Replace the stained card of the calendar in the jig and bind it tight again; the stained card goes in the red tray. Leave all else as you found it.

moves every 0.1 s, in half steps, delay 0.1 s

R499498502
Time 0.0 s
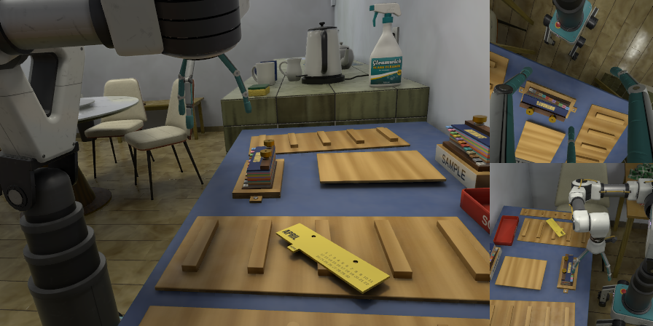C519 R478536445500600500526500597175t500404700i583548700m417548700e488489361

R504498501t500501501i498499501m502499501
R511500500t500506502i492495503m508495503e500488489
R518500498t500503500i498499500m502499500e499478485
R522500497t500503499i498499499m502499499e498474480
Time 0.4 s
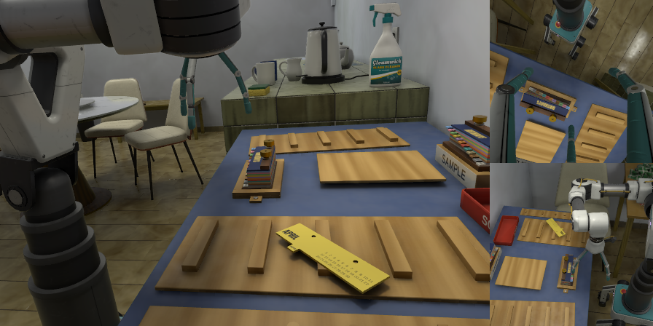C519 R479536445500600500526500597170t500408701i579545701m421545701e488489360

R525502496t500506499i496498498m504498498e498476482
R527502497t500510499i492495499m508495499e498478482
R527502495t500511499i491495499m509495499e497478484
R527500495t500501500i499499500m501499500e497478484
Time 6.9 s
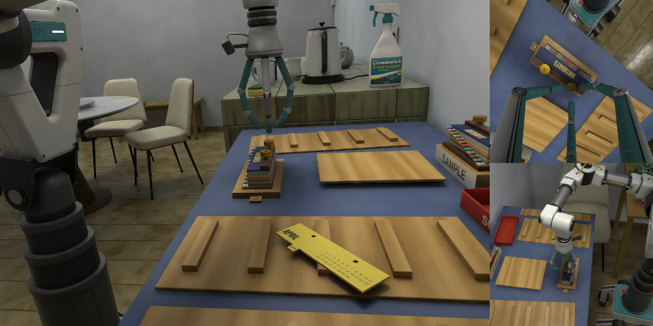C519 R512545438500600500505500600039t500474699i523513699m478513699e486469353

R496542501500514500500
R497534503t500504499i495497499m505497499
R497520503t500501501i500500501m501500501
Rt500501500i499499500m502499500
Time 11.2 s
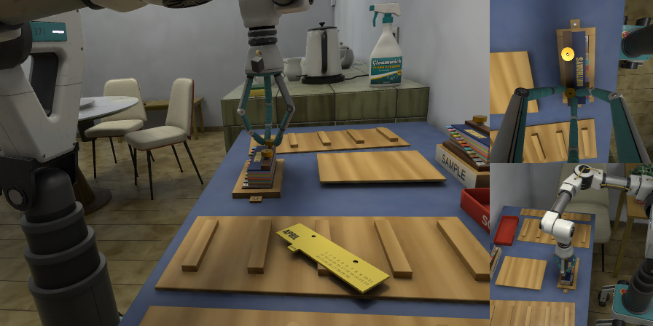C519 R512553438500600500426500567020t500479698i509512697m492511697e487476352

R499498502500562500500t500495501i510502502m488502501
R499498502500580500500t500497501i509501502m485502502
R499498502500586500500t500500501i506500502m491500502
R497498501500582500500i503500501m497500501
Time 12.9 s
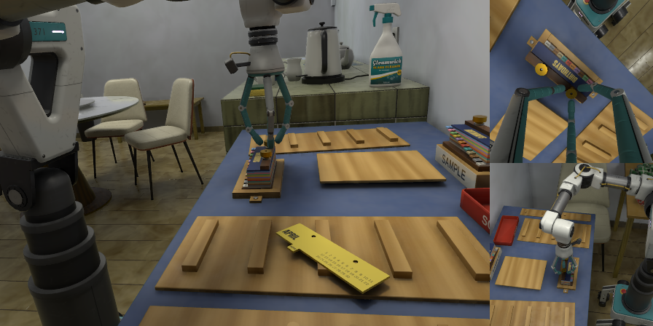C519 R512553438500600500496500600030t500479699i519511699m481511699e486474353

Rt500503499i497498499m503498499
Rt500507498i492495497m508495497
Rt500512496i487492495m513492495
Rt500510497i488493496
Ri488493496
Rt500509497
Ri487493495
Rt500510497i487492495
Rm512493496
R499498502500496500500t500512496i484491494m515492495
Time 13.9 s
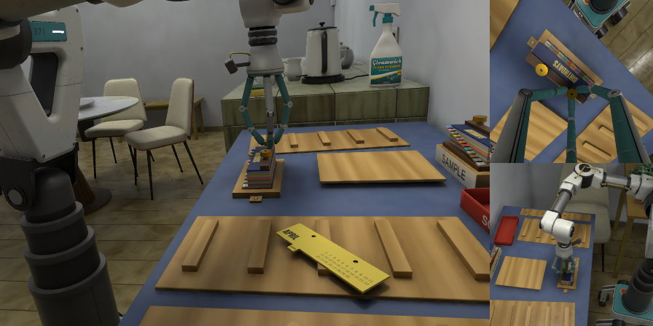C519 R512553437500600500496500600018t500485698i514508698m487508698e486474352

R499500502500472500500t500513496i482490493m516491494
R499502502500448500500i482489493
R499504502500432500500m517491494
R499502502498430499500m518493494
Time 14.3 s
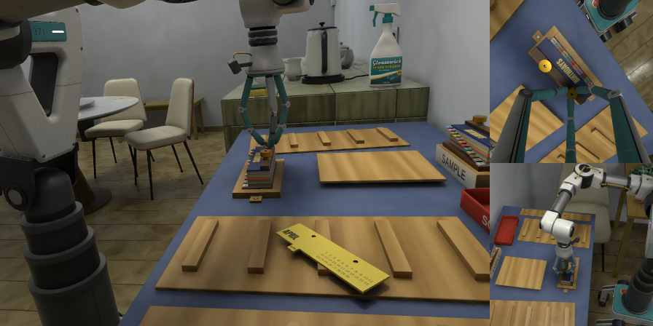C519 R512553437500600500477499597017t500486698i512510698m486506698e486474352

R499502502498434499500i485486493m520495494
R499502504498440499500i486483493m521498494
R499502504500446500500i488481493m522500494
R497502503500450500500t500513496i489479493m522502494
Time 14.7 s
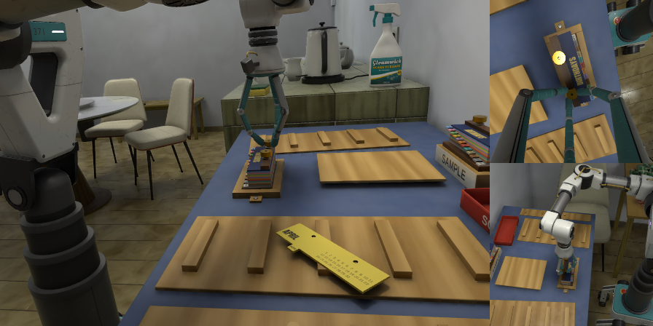C519 R512553437500600500441500581017t500486698i510513698m485502698e487475353

R497502501500452500500i490478493m523503493
R497502501500452500500
R497502501500452500500
R496502499498454499500i482487493m516495495
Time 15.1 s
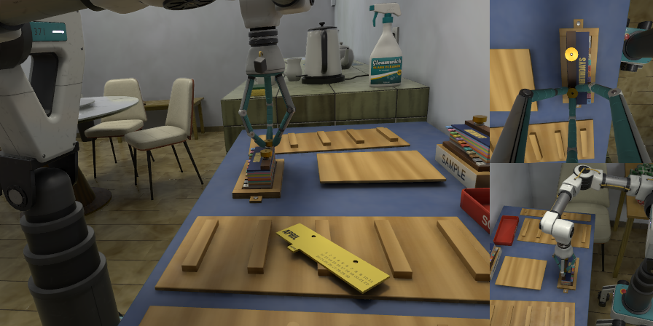C519 R512553438500600501420500560017t500486698i517506699m490509698e487476353

R495502496498454499500i480489493m513494495
R495502496498458499500
R497502497500470500500
Rt500512496i479487492m515495495
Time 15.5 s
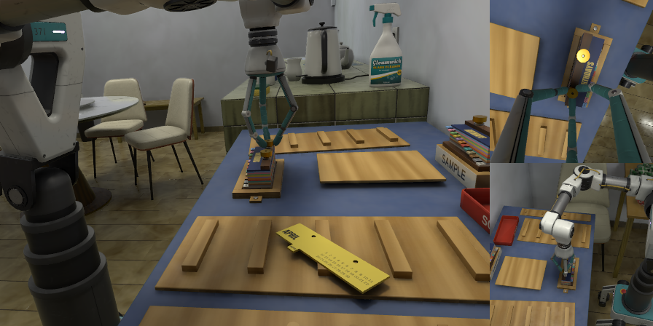C519 R512553438500600500407500537017t500487698i516507699m489508698e487477353

hold
Ri480488492
hold
R497502497498492499500t500511496i481489493m515495495
R497500497498450499500t500510496i482489493m513496495
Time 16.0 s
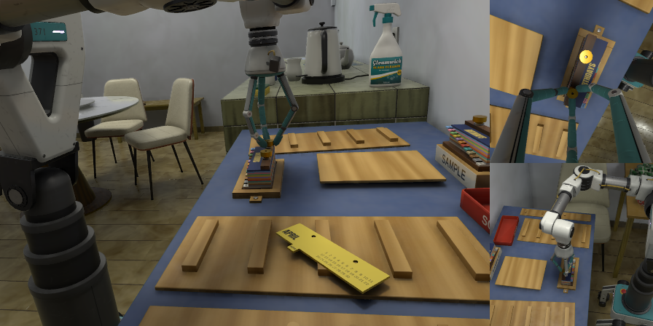C519 R512553438500600501406500533017t500487698i516508699m489508698e487477352

R497498497498404499500t501509497i484490494m512497496
R497498497500370500500t501508498
R497500497500358500500t501507498i485490494m512498496
R496500499500354500500m511498497
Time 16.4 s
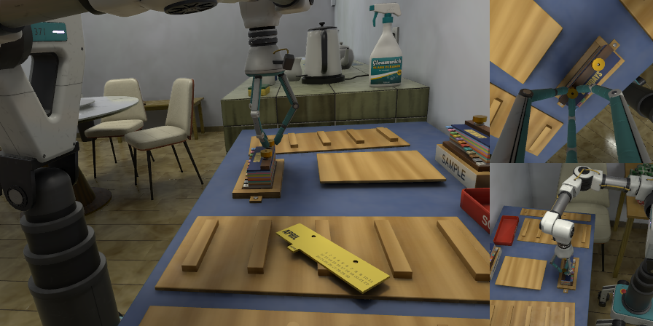C519 R512553438500600500401500488018t500486698i515509699m488508698e487478352

R497500497498354499500i486490495
R499498497498354499500m511499497
R499498497498354499500t501507498i486491495
R499500497500354500500
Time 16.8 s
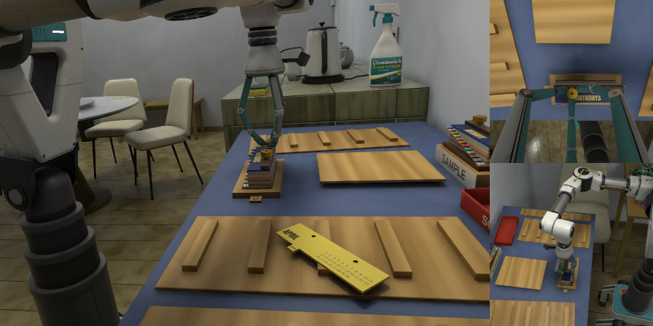C519 R512553438500600500447500415018t500486698i515508699m488508698e487479352

R498500499500352500500
R500500500500354500500t501507498m510500497
R500500500500354500500
R499498502500354500500
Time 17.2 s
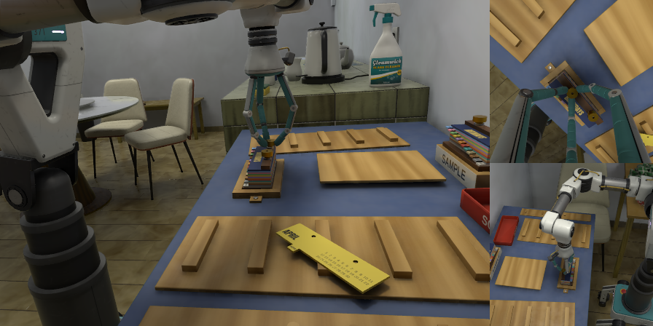C519 R512553437500600500532500405018t500486698i515509699m488508698e487481352

R499498502500352500500
R499498504500352500500
R499500504500354500500
R499498504500354500500t501505498i488492495m508500498
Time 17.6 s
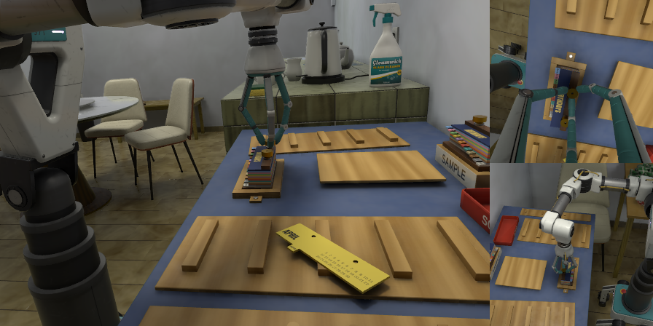C519 R512553437500600500594500466018t500486698i515509699m488508698e487482352

R499498504500354500500t500502499i493495497m504500499
R499498504500354500500t500501500i498498499m501500500
R499498504500362500500t500499500i501500500m500501500
R497498503500402500500i501500500m500501500
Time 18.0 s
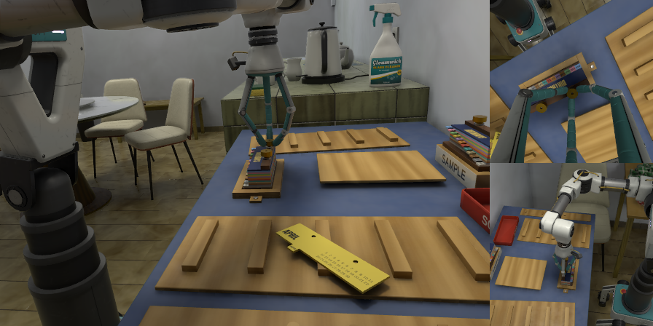C519 R512553437500600500586500551019t500485698i515510699m487508698e487483352

Rt500498500i502500500m500502500
R497500501t500498500i502501500m499501499
Rt500498500i502501500m499501499
Ri501500500
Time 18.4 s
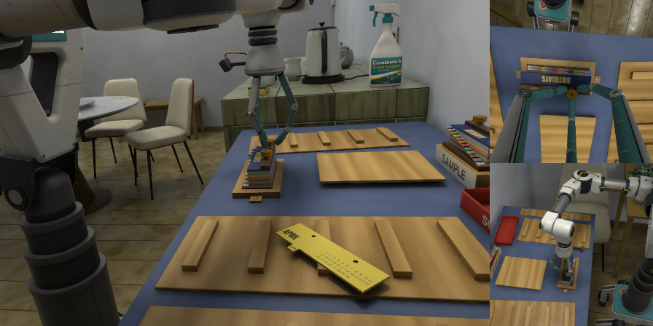C519 R512553438500600500557500582024t500483699i517510699m485510699e487483352

R499498502500508500500i499500500
R499498502500548500500t500497500i500500501m499500501
R499498502500596500500m498501501
R499498502498632499500t500497501i501500500
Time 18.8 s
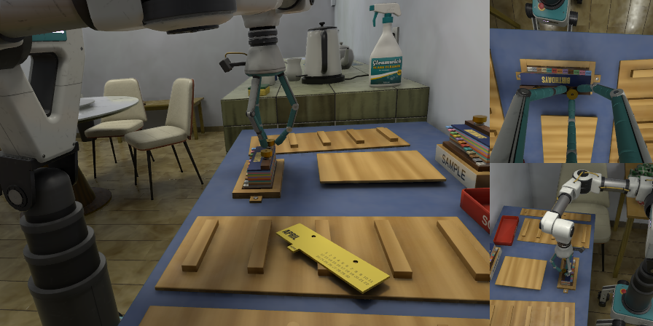C519 R512553437500600500563500577026t500482699i518511699m484510698e487483352

R497498501498644499500m498500501
R497498503500646500500
R499498504500646500500e499492497
R499498502500648500500
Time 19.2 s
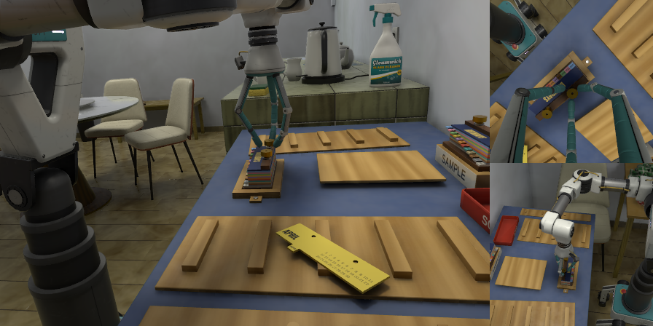C519 R512553437500600500600500506030t500478700i518511699m481511700e487482352

R499498502500648500500
R499498502500648500500
R499498502500648500500
R499498502500648500500
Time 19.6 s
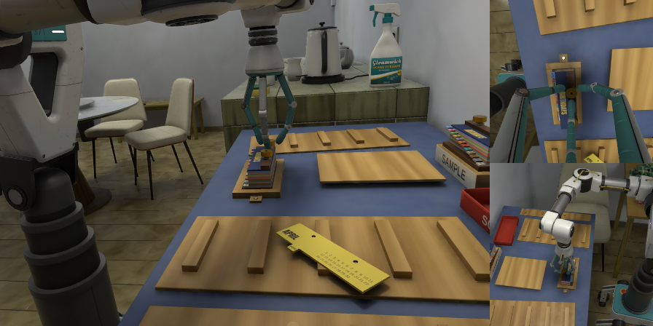C519 R512553437500600500567500426030t500478700i519511699m481511700e487481352

R497498503500648500500
R497498501498646499500
R497498501498646499500
R499498502498646499500
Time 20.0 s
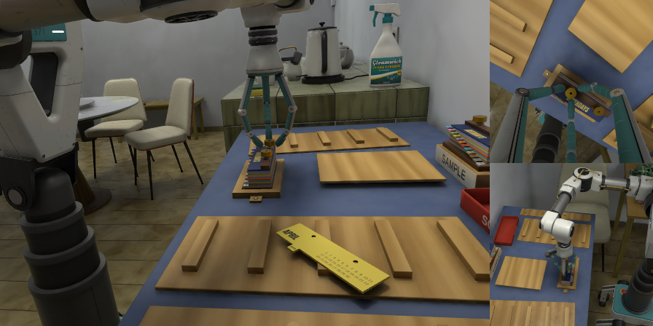C519 R512553437500600500483500401030t500478700i519511699m481511700e487480352

R499498504500648500500
R499498502500648500500
R499498502500648500500
R499498502500648500500
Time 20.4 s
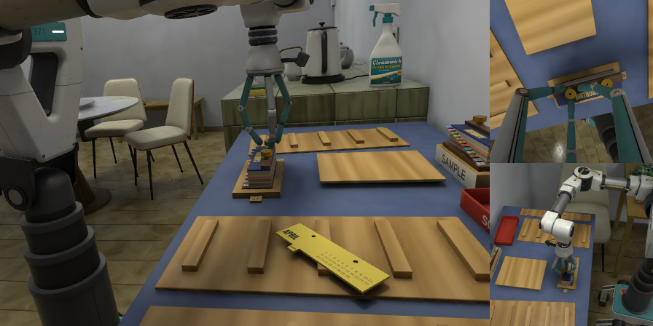C519 R512553437500600500413500451030t500478700i519511699m481511700e487479352

R497498503500648500500e499486502
R497500503500648500500
R497498501498646499500
R499498502500646500500
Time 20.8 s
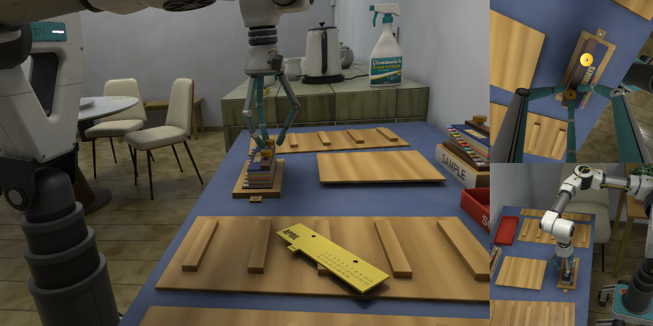C519 R512553437500600500408500538030t500478700i519511699m481511700e487476352

R499498502500648500500t500503500i498499500m503499500
R499500502500648500500t500505500i496498500m505498500
R499498502500640500500t500505500m505497500
R499498504500598500500t500505500i496498500m505497500
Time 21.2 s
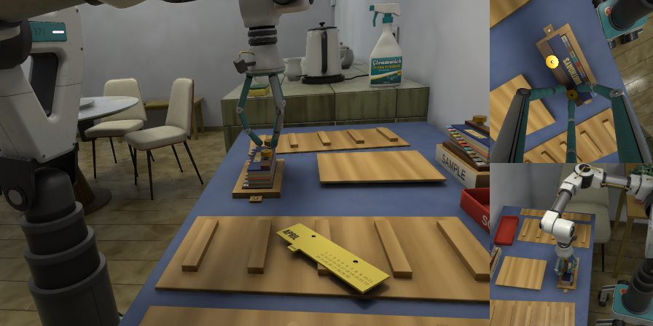C519 R512553437500600500472500596025t500481700i517510699m484510700e486474352

Rt500504500i496498500m500499499
Rt500503499i496498499m505496498
Rt500507497i491495497m510493496
Ri491495496m511494496
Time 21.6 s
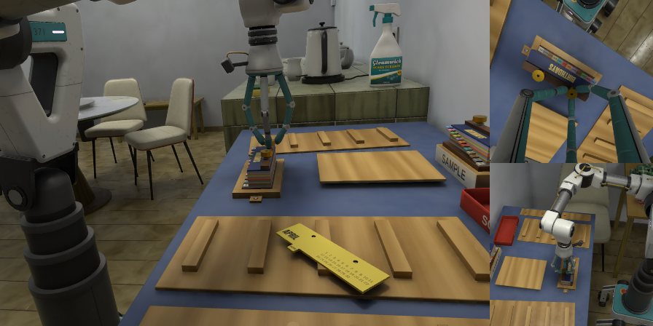C519 R512552437500600500514500599020t500485700i515508700m485509700e486473353

hold
R497498501500486500500
R497498501500442500500m509496497
R497498501500396500500
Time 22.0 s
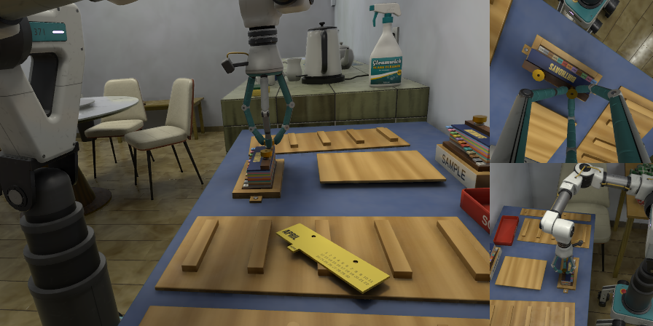C519 R512553438500600500509500600018t500486699i514509699m486508699e486473353

R499498502500366500500
R499496502498356499500
R499496502498352499500
R497498501500352500500i491493497m511496497
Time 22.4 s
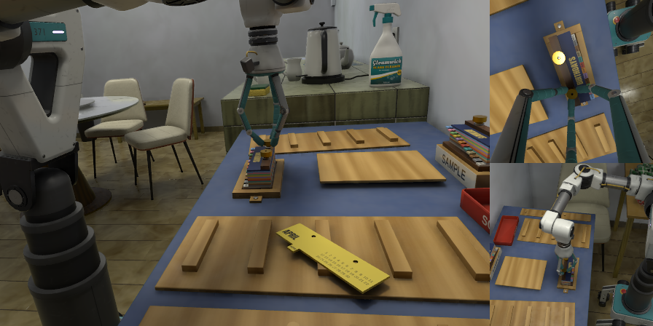C519 R512552437500600500436500577018t500486699i514509699m486508699e487475352

R497498503500352500500
R497498501500352500500
R497498501500352500500t500507498i490493496m513496496
R497498501500352500500t500509497i488492495m514496495
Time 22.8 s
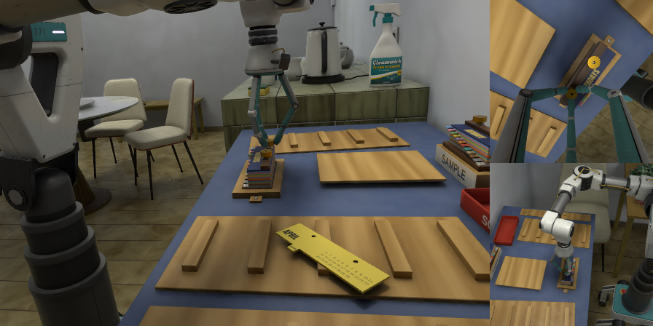C519 R512552438500600500400500498018t500485699i514508699m486508699e487477352

R497498501500352500500m515495495
R497498501501352498500
R498498499501352498500
R500498500501352498500i487492495m514496496
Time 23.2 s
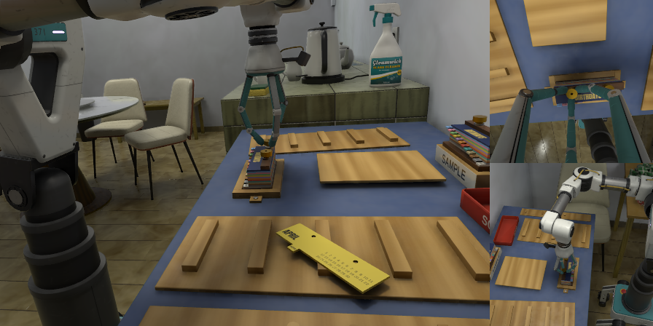C519 R512552438500600500440500420018t500486699i514508699m487508699e487479352

R500498500498354499500t500508497i489493495m512497496
R499498502498354499500t500507498i490494496m511498497
R499498502500352500500t500506498i491495497m510498497
R499498502500352500500
